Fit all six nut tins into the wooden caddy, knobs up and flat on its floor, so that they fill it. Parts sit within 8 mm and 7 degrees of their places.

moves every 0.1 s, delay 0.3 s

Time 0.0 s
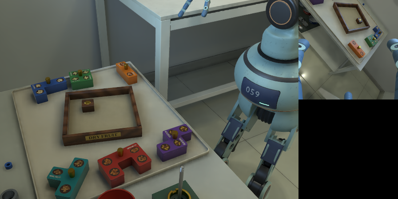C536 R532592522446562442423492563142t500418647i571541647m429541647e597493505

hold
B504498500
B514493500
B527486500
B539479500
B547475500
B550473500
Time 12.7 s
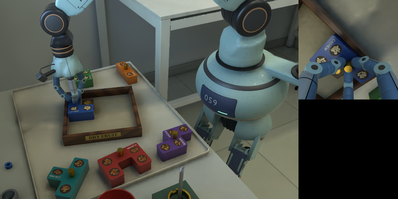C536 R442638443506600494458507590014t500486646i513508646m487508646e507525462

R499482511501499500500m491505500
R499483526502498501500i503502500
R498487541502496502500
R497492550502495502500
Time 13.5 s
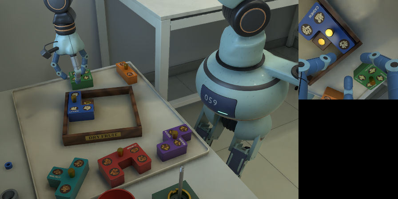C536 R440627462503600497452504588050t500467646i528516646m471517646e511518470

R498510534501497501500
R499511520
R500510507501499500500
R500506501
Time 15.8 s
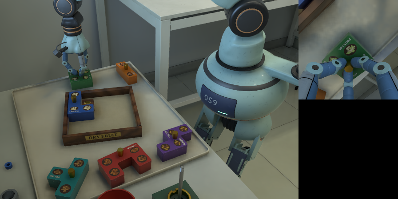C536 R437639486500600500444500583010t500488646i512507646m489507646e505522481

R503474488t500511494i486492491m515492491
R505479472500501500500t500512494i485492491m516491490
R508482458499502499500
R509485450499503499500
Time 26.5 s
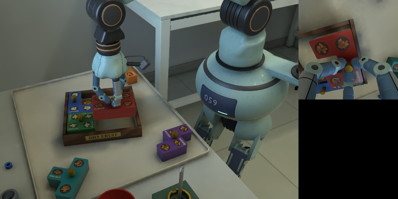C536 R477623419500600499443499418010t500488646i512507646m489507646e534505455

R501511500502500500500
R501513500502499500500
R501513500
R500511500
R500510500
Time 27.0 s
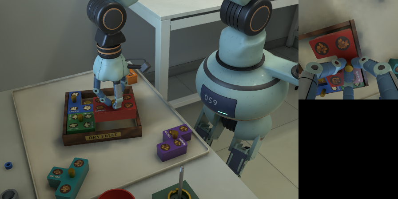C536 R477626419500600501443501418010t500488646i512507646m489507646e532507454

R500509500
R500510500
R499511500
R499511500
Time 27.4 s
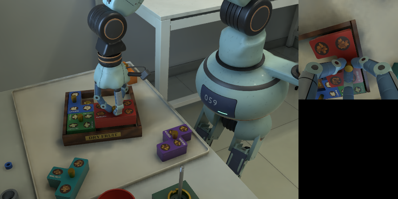C536 R477631419500600501444501417010t500488646i512507646m489507646e530509452

R500509500
R500507500
R500505500
R500503501
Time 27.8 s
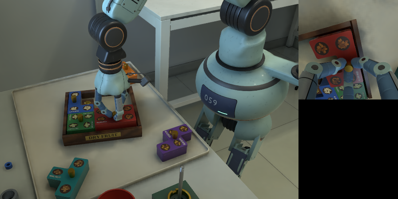C536 R477636419500600501444501417010t500488646i512507646m489507646e528511451

hold
R501500500
hold
hold
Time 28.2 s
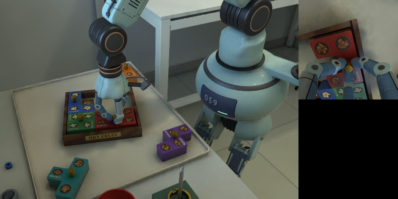C536 R477638419500600501444501417010t500488646i512507646m489507646e527512450

Rt500509496i489494494m513493493
Rt500503499i496498498m504498498
R500499500t500499500i501501500m499501500
R500498500t500497500i503502500m497502500
R500494500t500495500i504502500m496502500
R500489500t500483500i515508500m485508500
R505485498t500483500m485508500
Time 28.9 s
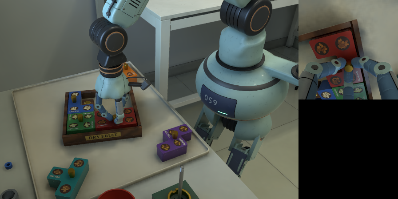C536 R477638420500600501444501417012t500487646i513508646m488507646e527512450

R512483496500501500500t500487500
R526484491500503500500m494503500
R540487485500506500500
R549492482500509500500
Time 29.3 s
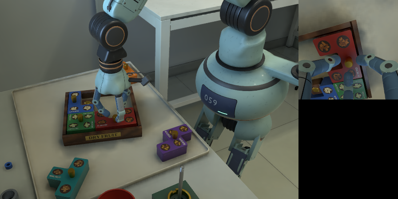C536 R478633419500600501444501417038t500472646i524514646m477513646e530509452

R552497481499510500500
R551500481499510500500
R549503482499510499500
R542507485499508499500
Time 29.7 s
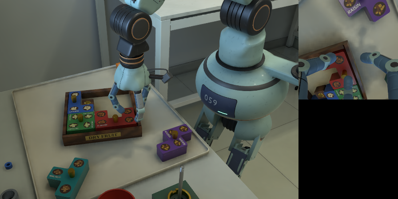C536 R494628414500600501437501423050t500467646i528517646m472516646e540503453

R531510489500505499500
R518511493500502499500
R508510496
R502506499
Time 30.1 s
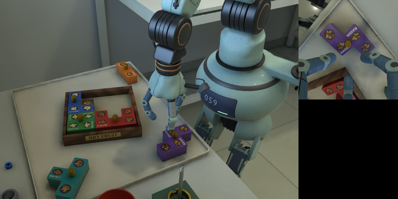C536 R517630406499600500426500433050t500467646i529517646m471516646e549501451

hold
hold
hold
R500505501t500511500i491495500m509495500
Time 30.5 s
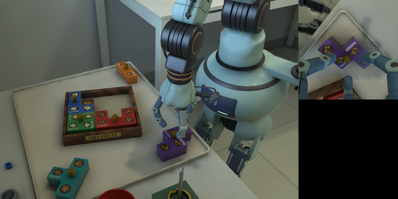C536 R520633405500600500425500434050t500467646i529517646m471516646e549502449

R500511501500501500500
R500514501t500512500i491494500m510495500
R500514501t500512500i490494500m510494500
R500511501t500511500i490494500m510494500
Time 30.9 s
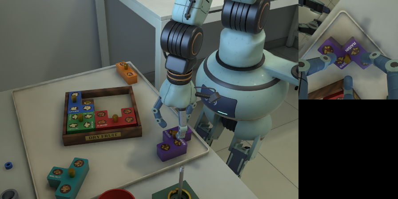C536 R520634405500600500425500434047t500469646i527516646m473516646e548502448

R500507500t500505500i491495500m508495500
Rt500501500i496498500
R500501500t500503499i498499499m503498499
Rt500508496i492496495m508496495
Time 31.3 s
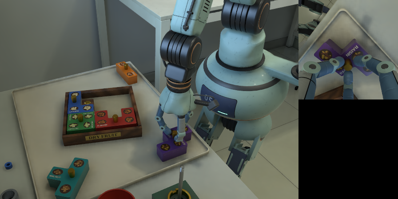C536 R520640405500600500425500434017t500485647i515509647m485509647e546505445

Rt500513493i487492491m514492491
R500499500t500512494i486492491
R500494500m514492491
R500488500t500512494i486492491m515491491
R500479500t500508496i491494495m510494494
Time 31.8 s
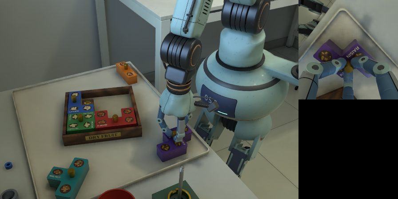C536 R520641405500600500425500434010t500488646i512507646m488507646e545505444

R499471500
R497470502t500509495i489493493m511493493
R492473505500499500500t500511495i487492492m513492492
R481478512500494500500t500512494i486491491m515491491
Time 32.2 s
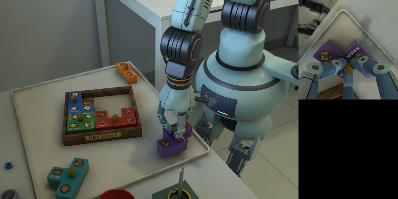C536 R520635405500600500425500434010t500488646i512507646m488507646e548502448

R470481520500487500500
R462485525500476500500
R459489527501467500500
R457492528501462500500
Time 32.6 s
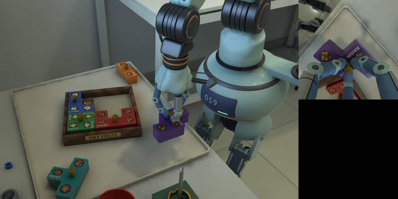C536 R514623409500600499429500429010t500488646i512507646m488507646e551498457

R458494528500461500500
R457496529500459501500
R458498529501461501500
R459502528501463501500
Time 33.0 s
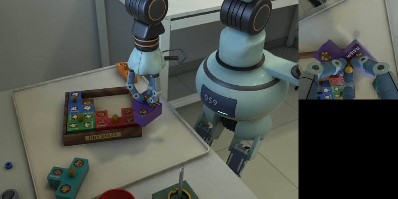C536 R496618421501600499472500404010t500488646i512506646m488507646e546498461

R461505526500467501500
R469508520500478500500
R478511515501489501500
R488511508501496501500
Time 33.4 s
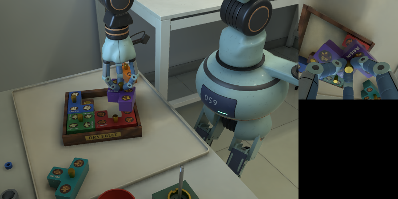C536 R479617431500600499522499403010t500488646i512506646m488507646e539501462

R496509503
R499505500
R500501500
hold
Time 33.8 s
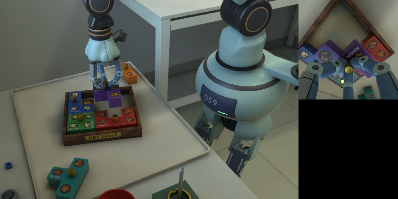C536 R469622438501600499543499410010t500488646i512506646m488507646e531505462

hold
R500506500500500501500
R499511500
R500513499501500501500
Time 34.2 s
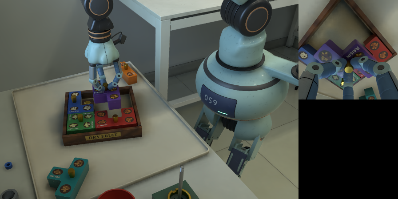C536 R469623438500600500543500410010t500488646i512506646m488507646e531505462

R500513499
R500511500
R500509500
R500510500
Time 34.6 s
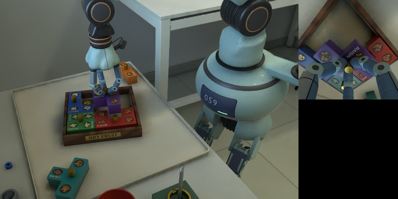C536 R468628438499600500543501410010t500488646i512506646m488507646e529506461

R500511500m514490491
R500511500
R500511500
R500509500
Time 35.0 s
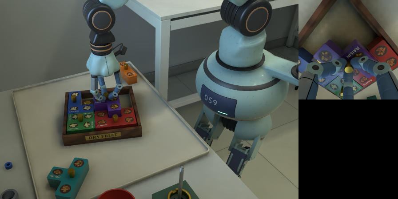C536 R468633438499600500543501410010t500488646i512506646m488507646e526509459

R500507500
R501505500
R501503500
R500501500
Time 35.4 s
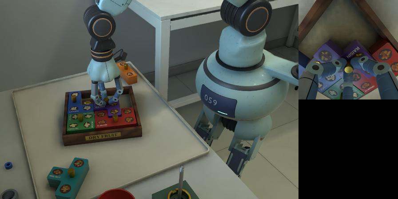C536 R468637438499600500543501410010t500488646i512506646m488506646e524510459

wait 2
Rt500506497i493495496m507495496
R500499500t500499500i499500500m501500500
Rt500498500i502501500m498501500
R500498500t500496500i503502500m497502500
R500494500t500489500i509505500m491505500
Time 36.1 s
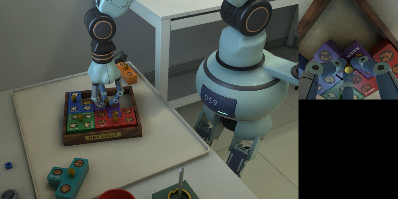C536 R468638438499600500543501410011t500487646i512507646m488507646e523511458

R500489500t500480500i517510500m484510500
R500485497t500484500i513508500m487508500
R498483492t500491500i508505500
R495485477500502500500
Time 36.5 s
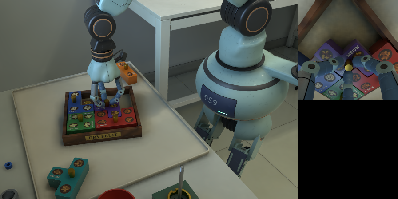C536 R468636438499600500543501410024t500480646i518510646m483510646e524510459

R491489463500504500500
R489492452500507500500
R489495447499509499500
R488497445499511499500
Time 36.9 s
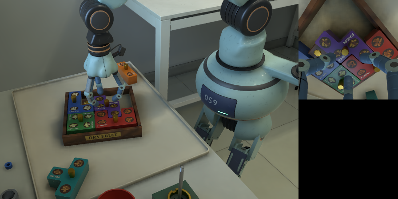C536 R467630431498600500541501409049t500467646i528516646m472516646e527509458

R488498445499511500500
R488500445499511500500
R488502445499511500500
R488504445499511500500
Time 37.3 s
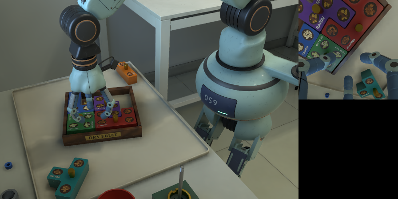C536 R462627408500600501527501404050t500467646i528516646m472516646e523515448

R489505448499510500500
R491507457499507501500
R493509467499504501500
R496510480
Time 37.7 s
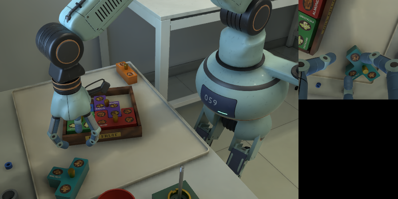C536 R458628384501600500511500401050t500467646i528516646m472516646e518528436

R498509490
R499505497
R499502500500500500500
hold
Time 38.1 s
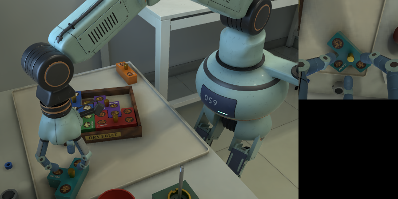C536 R455632371500600500506500400050t500467646i528516646m472516646e515541428

R500500500
Rt500506500i496498500m505497500
R501505500t500512500i491495500m510494500
R502510499t500512500i491495500m510494500
R502513499t500512500i491494500m510494500
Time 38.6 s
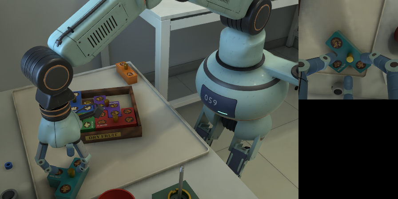C536 R455633371500600500506500400050t500467646i528516646m472516646e514542427

R501513499t500512500i490494500m510494500
R501512500t500505500i490494500m509495500
R500508500t500505500i496498500m505497500
R500503500t500499500i496498500m500500499
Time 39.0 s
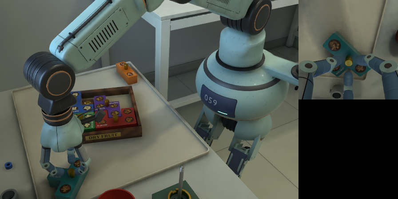C536 R456636371500600500506500400027t500480647i520511646m481511647e514543427

Rt500506498i495497497m506497497
Rt500510495i489493493m512493493
Rt500512494i488493492m514492492
R500499500t500509495i491494494m510494494
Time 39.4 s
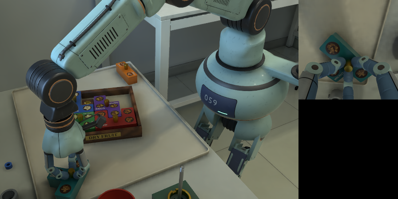C536 R456640371500600500506500400013t500486647i512507647m487507647e514545426

R500494500
R500488500m510493494
R500478500
R500471501
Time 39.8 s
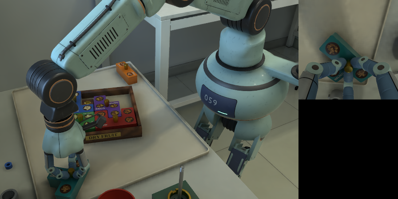C536 R456639371500600500506500400010t500488646i512507646m489507646e514544426

R501471503t500510495i489493494m512492493
R503476507t500511494i487493493m513491492
R507480520500499500500t500513494i486492492m515491491
R511483533500498500500
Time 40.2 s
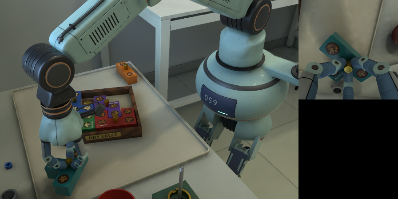C536 R456630371500600500506500400010t500487646i512507646m489507646e515541428

R514485543500496500500t500512494
R516488548500494500500m515490491
R517490548500492499500
R516492548501491499500
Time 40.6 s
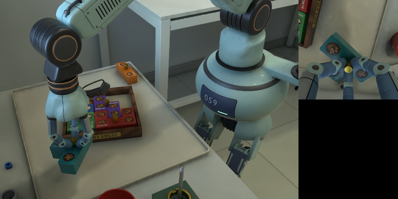C536 R460621384499600499509499400010t500488646i511507646m489507646e521525437

R516494549501491500500
R517495548501491500500
R517496550501491500500
R516497549500491500500
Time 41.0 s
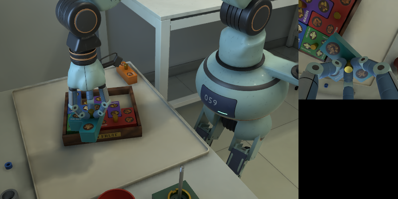C536 R467618406500600499521499402010t500488646i512507646m489507646e528511449

R516499548500491499500
R517500549501491499500
R516503546501493500500
R515505544501494500500
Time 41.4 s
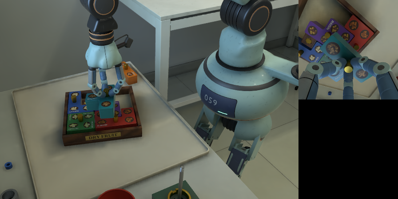C536 R474617428499600498535499406010t500488646i512507646m489507646e536503460

R512507537
R509509527
R505510515
R502509506
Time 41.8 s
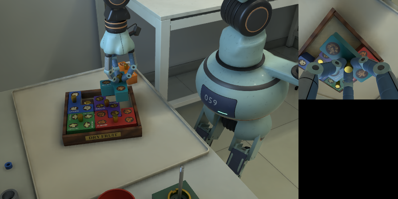C536 R480619445500600499543499410010t500488646i512507646m489507646e541499466

R500505501
Ri487491492m514490491
R500500500500499500500
hold
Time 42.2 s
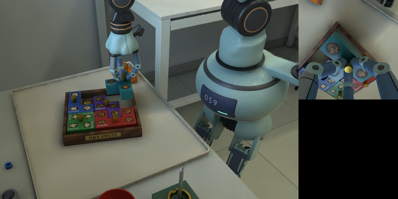C536 R481623451500600499543500410010t500488646i512507646m489507646e540499467

R500499500
R500500500
R500505500500501502500
R500511501500501503500
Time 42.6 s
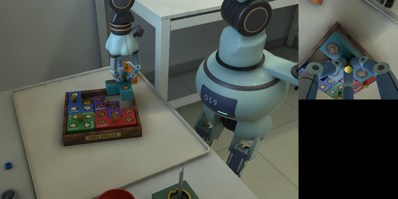C536 R481623451500600499544499410010t500488646i512507646m489507646e540499467

R501513501500500503500
R501513501
R500511500500500501500
R499510500
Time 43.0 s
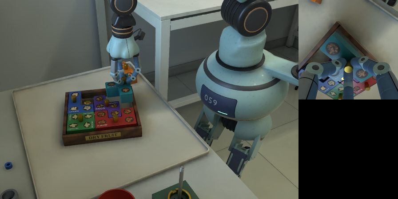C536 R481627451496600499543501410010t500488646i512507646m489507646e539500467

R500510499
R500511499
R500511499
R500511500
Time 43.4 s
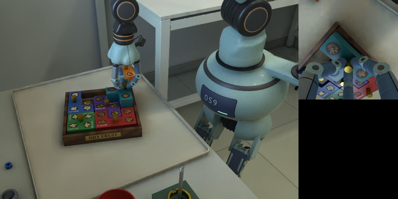C536 R481632451496600499543501410010t500488646i512506646m489507646e536501466

R500510500
R500507500
R500504500
R500503500
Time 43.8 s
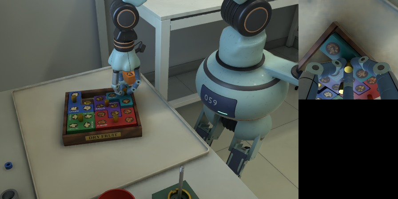C536 R481637451496600499543501410010t500488646i512506646m489507646e532504464

hold
hold
Rt500510495i490493494m510492493
Rt500503498i497498498m504497498
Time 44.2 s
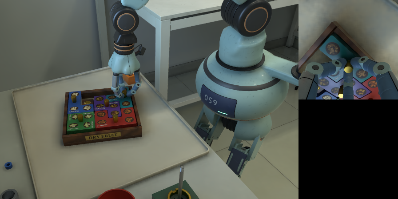C536 R481638451496600499543501410010t500487646i512507646m488507646e531504464

R500499500t500499500i501501500m499501500
R500498500t500497500i503502500m497502500
R500494500t500495500i504502500m496502500
R500489501t500483500i515509500m485508500
R500485503t500482500i515509501m485508500
R500483507500501499500t500487500i511507501
R500484520500508499500
